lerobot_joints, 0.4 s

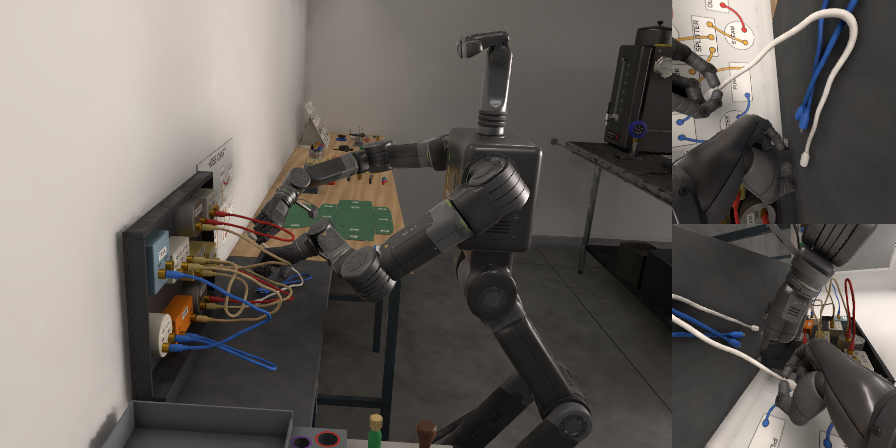R joints 73 49 -87 86 118 -31 -108, 583 -159 953, 70 18 -69, -25 97 0, 0, tips 16 37 106, 19 54 109, 7 45 63, -10 43 56, -22 42 51. L joints 50 1 -77 77 -7 -77 20, 545 -45 865, 47 54 -69, -76 65 0, 10, tips 18 -29 106, 17 -65 108, 6 -43 74, -10 -40 66, -21 -39 60. Torso joints 347. Base. Camera 309 1445 1513, 3 -96 -29, -100 -4 4
{"right_j1.pos": 73.1, "right_j2.pos": 48.7, "right_j3.pos": -86.6, "right_j4.pos": 85.7, "right_j5.pos": 117.7, "right_j6.pos": -31.2, "right_j7.pos": -107.5, "right_grip.pos": 0, "right_thumb_x.pos": 16.3, "right_thumb_y.pos": 37.4, "right_thumb_z.pos": 106.4, "right_index_x.pos": 18.6, "right_index_y.pos": 54.3, "right_index_z.pos": 108.9, "right_middle_x.pos": 6.8, "right_middle_y.pos": 44.7, "right_middle_z.pos": 62.8, "right_ring_x.pos": -9.9, "right_ring_y.pos": 42.8, "right_ring_z.pos": 56.0, "right_little_x.pos": -21.6, "right_little_y.pos": 41.6, "right_little_z.pos": 51.2, "left_j1.pos": 50.4, "left_j2.pos": 0.7, "left_j3.pos": -76.6, "left_j4.pos": 77.0, "left_j5.pos": -6.8, "left_j6.pos": -77.1, "left_j7.pos": 20.0, "left_grip.pos": 11, "left_thumb_x.pos": 17.8, "left_thumb_y.pos": -28.9, "left_thumb_z.pos": 106.0, "left_index_x.pos": 17.5, "left_index_y.pos": -65.1, "left_index_z.pos": 107.8, "left_middle_x.pos": 6.5, "left_middle_y.pos": -43.1, "left_middle_z.pos": 74.4, "left_ring_x.pos": -9.6, "left_ring_y.pos": -39.9, "left_ring_z.pos": 66.4, "left_little_x.pos": -21.3, "left_little_y.pos": -39.3, "left_little_z.pos": 59.7, "t1.pos": 347.3, "forward.pos": 0.0, "left.pos": 0.0, "turn_left.pos": 0.0}

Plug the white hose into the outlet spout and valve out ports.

{"right_j1.pos": 73.2, "right_j2.pos": 48.7, "right_j3.pos": -86.6, "right_j4.pos": 85.7, "right_j5.pos": 117.7, "right_j6.pos": -31.2, "right_j7.pos": -107.5, "right_grip.pos": 0, "right_thumb_x.pos": 17.8, "right_thumb_y.pos": 45.5, "right_thumb_z.pos": 102.3, "right_index_x.pos": 20.2, "right_index_y.pos": 46.1, "right_index_z.pos": 103.9, "right_middle_x.pos": 6.8, "right_middle_y.pos": 44.5, "right_middle_z.pos": 63.5, "right_ring_x.pos": -10.2, "right_ring_y.pos": 42.4, "right_ring_z.pos": 56.2, "right_little_x.pos": -20.9, "right_little_y.pos": 40.7, "right_little_z.pos": 51.9, "left_j1.pos": 48.5, "left_j2.pos": -0.8, "left_j3.pos": -77.2, "left_j4.pos": 70.3, "left_j5.pos": -9.5, "left_j6.pos": -73.0, "left_j7.pos": 23.0, "left_grip.pos": 11, "left_thumb_x.pos": 17.8, "left_thumb_y.pos": -28.9, "left_thumb_z.pos": 106.0, "left_index_x.pos": 17.4, "left_index_y.pos": -65.5, "left_index_z.pos": 107.8, "left_middle_x.pos": 6.1, "left_middle_y.pos": -43.3, "left_middle_z.pos": 73.7, "left_ring_x.pos": -9.7, "left_ring_y.pos": -39.9, "left_ring_z.pos": 66.4, "left_little_x.pos": -21.2, "left_little_y.pos": -39.3, "left_little_z.pos": 59.7, "t1.pos": 347.3, "forward.pos": 0.1, "left.pos": 0.0, "turn_left.pos": 0.0}
